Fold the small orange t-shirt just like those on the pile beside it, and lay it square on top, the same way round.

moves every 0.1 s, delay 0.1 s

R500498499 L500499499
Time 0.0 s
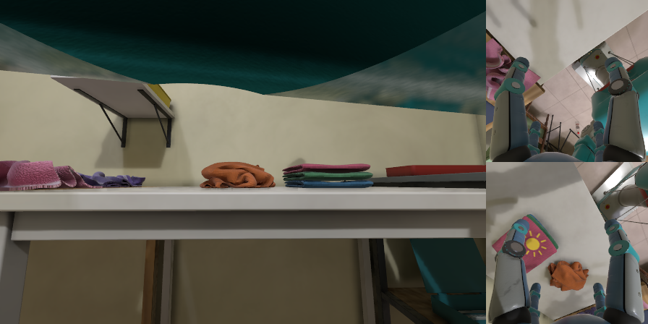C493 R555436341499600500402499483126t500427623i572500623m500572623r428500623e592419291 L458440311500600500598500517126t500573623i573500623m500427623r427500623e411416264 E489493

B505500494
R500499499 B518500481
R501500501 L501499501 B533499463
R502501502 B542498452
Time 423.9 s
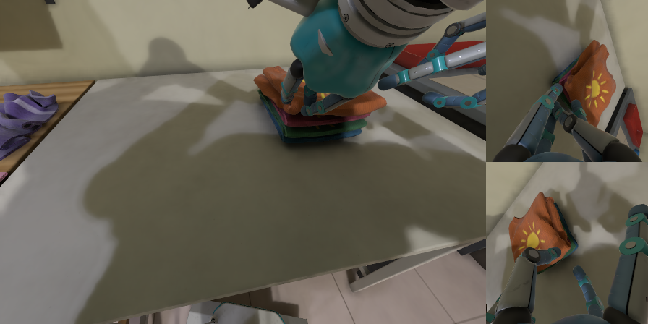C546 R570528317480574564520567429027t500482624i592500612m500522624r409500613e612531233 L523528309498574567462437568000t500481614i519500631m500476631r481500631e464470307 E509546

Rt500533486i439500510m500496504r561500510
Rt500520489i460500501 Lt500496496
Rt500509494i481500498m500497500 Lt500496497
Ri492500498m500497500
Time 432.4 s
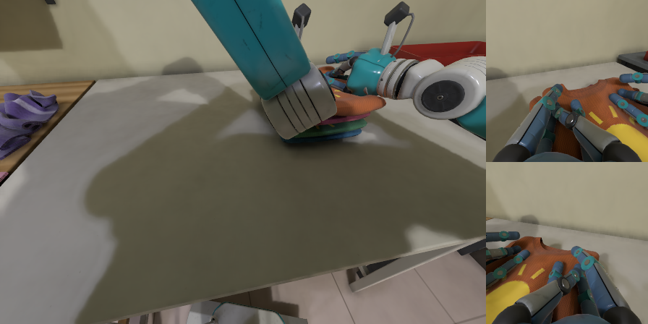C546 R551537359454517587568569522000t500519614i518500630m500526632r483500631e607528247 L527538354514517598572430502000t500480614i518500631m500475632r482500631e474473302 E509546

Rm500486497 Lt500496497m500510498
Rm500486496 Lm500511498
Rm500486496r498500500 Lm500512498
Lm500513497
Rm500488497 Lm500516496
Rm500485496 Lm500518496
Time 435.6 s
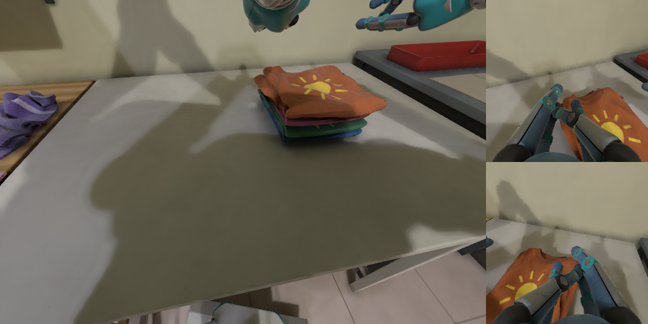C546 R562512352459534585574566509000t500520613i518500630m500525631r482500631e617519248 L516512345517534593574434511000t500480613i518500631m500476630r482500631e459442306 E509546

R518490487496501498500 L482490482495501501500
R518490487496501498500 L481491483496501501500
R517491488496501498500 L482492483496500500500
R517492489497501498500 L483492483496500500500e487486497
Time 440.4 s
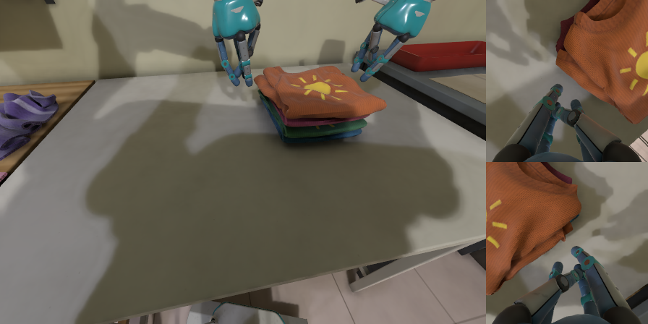C546 R572538361477597512596521520000t500520613i518500630m500525631r482500631e597486283 L507539351523597504596476516000t500480613i518500631m500477630r482500631e439455313 E509546

R498506499t500502498m500496499 L501506499
hold
hold
hold
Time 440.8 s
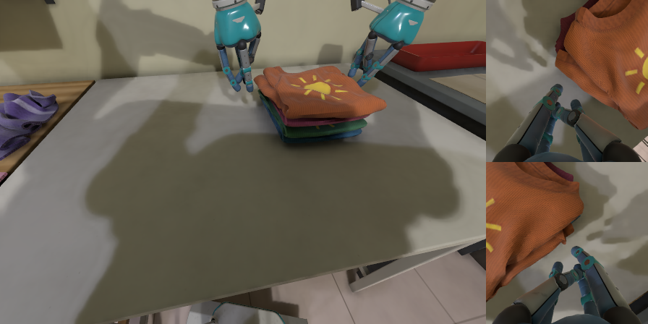C546 R571541361477597512596521520000t500520613i518500630m500524631r482500631e596488283 L507541351523597504596476516000t500480613i518500631m500477630r482500631e440458313 E509546

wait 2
R499498499t500503497 L501498500
R497498498t500502498 L503498500m500504500
R495498498 L504499500
R495499498 L505499500
R494499498 L505499500
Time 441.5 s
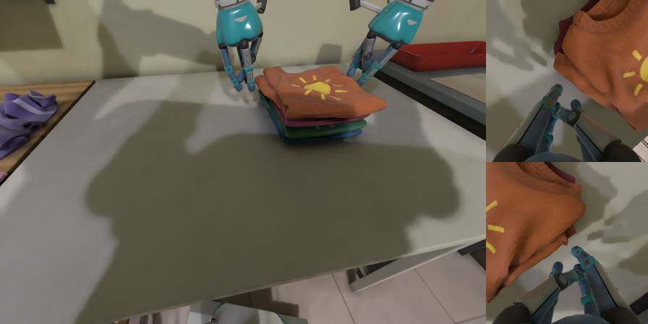C546 R570541360477597512596520520000t500520612i518500630m500524631r482500631e596488283 L508541352523597504596476516000t500480613i518500631m500476631r482500631e441458313 E509546

R495499498 L505498500
R495498498 L505498499m500507498
R494498498 L505498500
R494498498 L505498501
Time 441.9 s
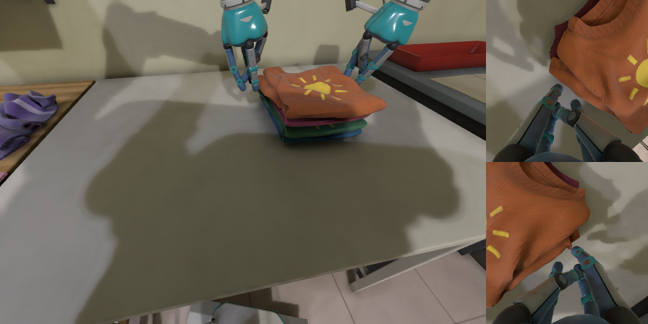C546 R568541360477597512596520520000t500520612i518500630m500524631r482500631e596488283 L510541352523597504596476516000t500481613i518500631m500477631r482500631e443459313 E509546

R494498498t500503498m500496500 L506499500t500498498m500503499
R494498498 L506499500
R494499498 L505498500
R494499498 L505498500t500497498m500504500
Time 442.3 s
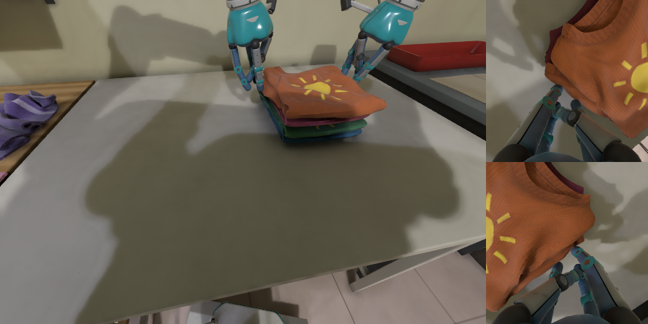C546 R565541360477597512596520520000t500520613i518500630m500525631r482500631e595489283 L513541352523597504596476516000t500481613i518500631m500477630r482500631e445460313 E509546

R494498498t500502499 L505498500
R495498498 L505499500m500505500
R495498498t500503498 L505499500
R495498498i500500501m500496500 L504498500501499499500m500507499
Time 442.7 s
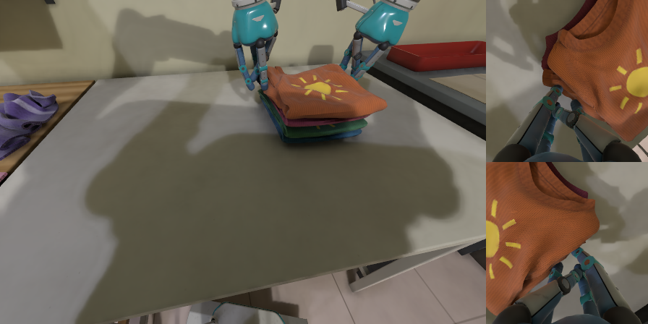C546 R563541359477597512596520520000t500520613i518500630m500525632r482500631e595489283 L515541353523597504596476516000t500480613i518500631m500476631r482500631e447461312 E509546

R496499498t500503497r503500499 L504498500t500496497m500507499
R497499498 L502498500500500500500
Rt500504497r502500499 Lt500496497
Rt500505496i501500500m500492499r498500500 Lt500498498
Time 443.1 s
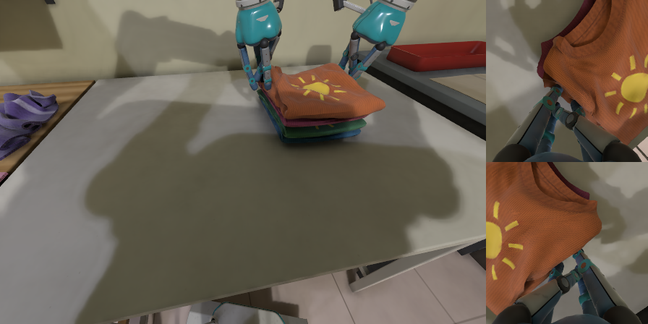C546 R562541359477597512596520520000t500520613i519500631m500527632r484500630e595489283 L517541353524597505595476517000t500480614i518500631m500475632r482500631e449461312 E509546

Ri502500500
Rt500504497 Lt500497498
Rt500505496i502500500m500490498
R503498500i502500500 L496499498
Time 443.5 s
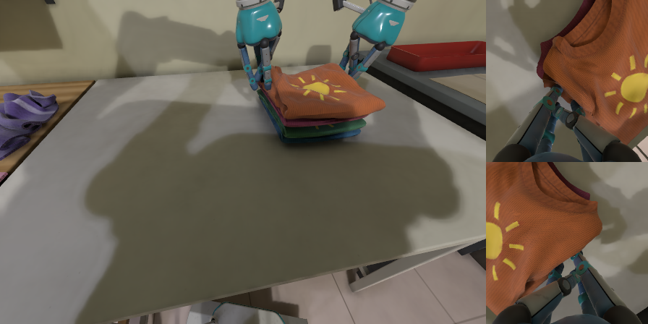C546 R561541359477597512596520520000t500520613i517500631m500528632r484500630e595489283 L517541353524597504596476517000t500481614i518500631m500475632r482500631e449461312 E509546

R508498501i504500500 L492499497
R512498502i505500500m500495499 L488498497
R514498502i504500501 L486498497t500496497
R515498502i503500501 L486498497
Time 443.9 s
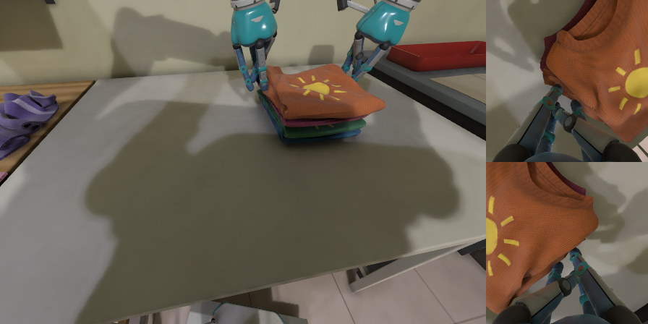C546 R565541359477597512596520520000t500521613i515500630m500526632r483500630e595489283 L514541352524597504596476517000t500481614i518500631m500475632r482500631e446460313 E509546

R514498502i504500501 L487497496e489492500
R511497501 L489496496e492491500
R508495500i503500500 L492495497501500500500m500507499
R507493499501501500500 L493492497502500501500t500497497m500506498
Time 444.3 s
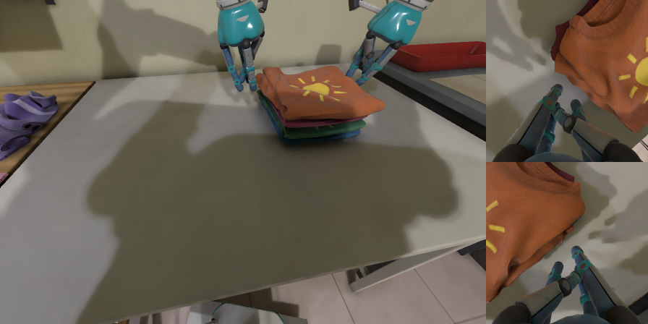C546 R570540360477597512596521520000t500521612i519500631m500527632r483500630e597488283 L508541351524597505595475517000t500480614i518500631m500475632r482500631e441457313 E509546

R505489499502501501500t500503497m500495499 L494488496503500501500
R504487497503500501500i502500500 L494486495503500500500
R504485497t500502498 L495483496503500500500t500499498m500507498
R503482496502500500500t500501499i503500501 L496482496503500501500m500505499
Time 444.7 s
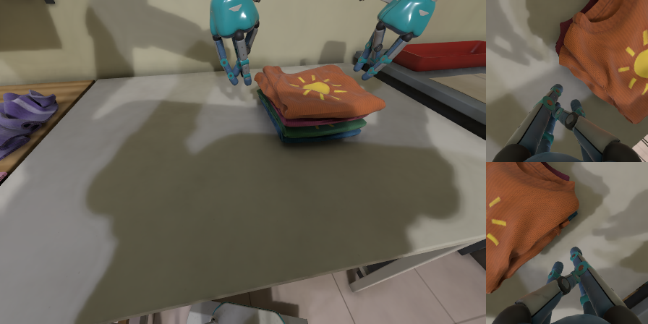C546 R573536360476596514596521520000t500521612i516500630m500527632r483500630e601487281 L505536350524597508596475516000t500480613i518500631m500476631r482500631e437451313 E509546

R503480496503500500500t500500499 L497481496502500501500t500498498m500504499
R503480496 L498480496502500500500
R502480496502500501500t500501498i504500501 L498480497502500500500
R501480496t500503498i502500500m500496499 L499481497502500501500t500498498
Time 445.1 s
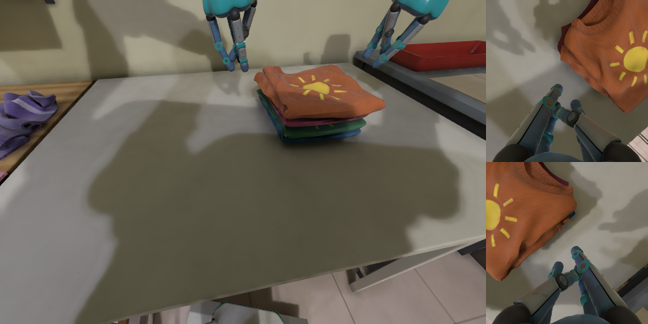C546 R574529359476596517596520521000t500520613i518500631m500526631r483500630e605485280 L504529349523597512596475515000t500480613i518500631m500477631r482500631e435444311 E509546

R501483496501500500500 L500483497502500501500
R501488497501500500500i501500500 L500488497
R500494498t500501498i502500500
Rt500500499m500496499 L500498499
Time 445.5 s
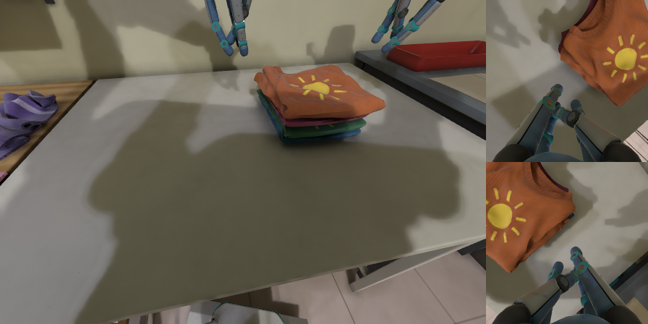C546 R575522358476595519596520521000t500521613i516500631m500525631r483500630e608482278 L504522348522596514596476514000t500480613i518500631m500477631r482500631e434439310 E509546

Rt500501499
Rt500502498i503500501
R501497496501500500500e503505497 L499496495501500500500
R503493491503500500500i504500501 L498493490503500500500
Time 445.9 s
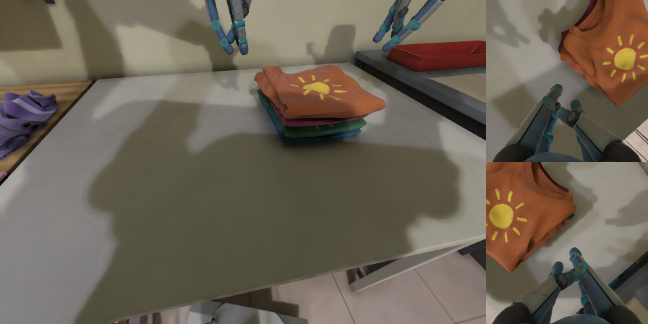C546 R575522358475595519596520521000t500520613i515500630m500524631r483500630e608482278 L504522348522597514596476514000t500480613i518500631m500477631r482500631e434439310 E509546

R506490487504500501500i504500501 L497489486504500501500
R508487485504500501500t500502498 L496487483505500502500
R508487484505500501500 L495487481506500502500
R508486482505500500500 L496486480506500501500
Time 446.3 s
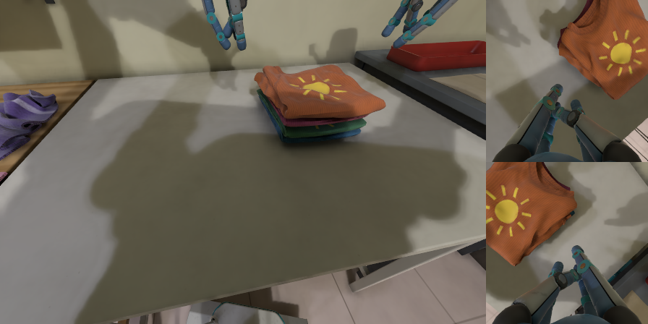C546 R577519353475594524595520522000t500520612i519500631m500524631r483500630e615484274 L502519343521596520596477513000t500480613i518500631m500477631r482500631e433432307 E509546

R509485480505500500500 L495485478506500502500
R510484480506500501500 L495484477507500502500e505471483
R511483479507500501500 L495483476508500502500e506471481
R511483478506500501500 L495483475508500502500t500499499e505474482
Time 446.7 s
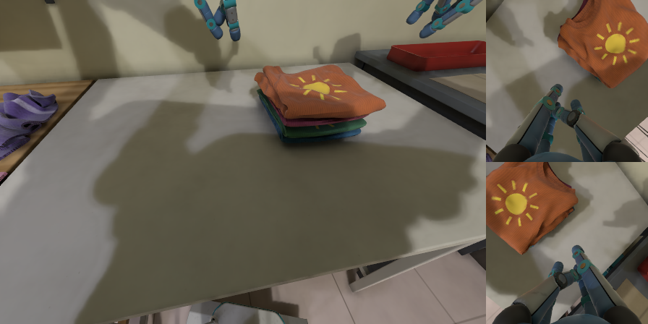C546 R581513345475591532595518524000t500520612i520500631m500524631r483500630e625484265 L500513334519594529597477511000t500480613i518500631m500477631r482500631e433421301 E509546

R510484479506500501500 L494483475507499502500m500503499e504477482
R510484480506500501500 L495483476507499502500e504479482
R511485480506500501500 L495484477507500502500t500498498e504481482
R510484481506500500500 L495485478506500502500
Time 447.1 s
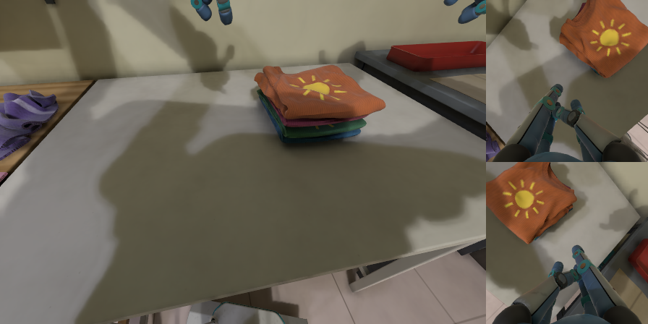C546 R586506336474587541595517525000t500520612i520500631m500524631r483500630e633483254 L497506324516590540597479509000t500481613i518500631m500477630r482500631e435410292 E509546

R508486482505500500500 L495486479506500502500
R508487483504500501500 L496486481506500502500
R508488485504500501500 L497488483505500502500
R507490487504500500500 L497490485504500501500
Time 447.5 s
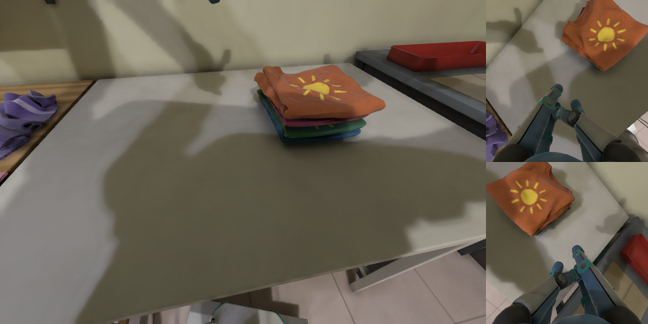C546 R590500329473584548595515526000t500520612i520500631m500524631r483500630e639481245 L495500315513587548598481507000t500480612i518500631m500477630r482500631e436403285 E509546

R504493492503500500500 L498493490m500504500
R501496497 L499496495501500500500
hold
L500499500m500504499
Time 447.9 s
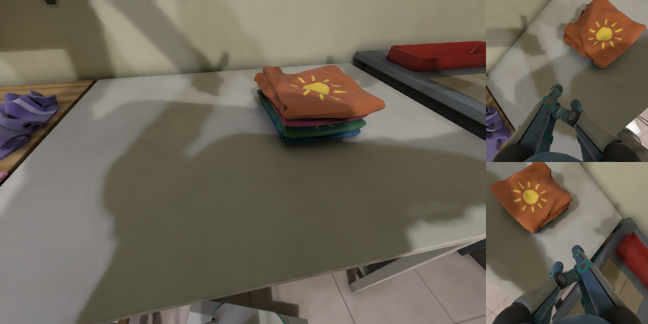C546 R591498325473581552595514527000t500520612i520500631m500524631r483500630e642479240 L494497311513585552598481506000t500480613i518500631m500476631r482500631e436400282 E509546

Lt500496497m500502499
Lt500502502i504500501m500498500r496500501
Lt500525514i519500501m500484500r481500501
Lt500553520i538500498m500466498r462500498
